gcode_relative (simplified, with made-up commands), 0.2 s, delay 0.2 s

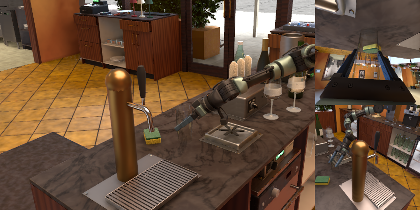R 598 -19 78, 74 0 -67, 0 100 0, 63. Camera 63 1068 659, 47 -80 -38, -87 -49 -5

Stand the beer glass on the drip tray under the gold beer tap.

G91 G1 X-2.7 Y13.9 Z4.3 A-0.2 B-0.3 C1.2 S52.9
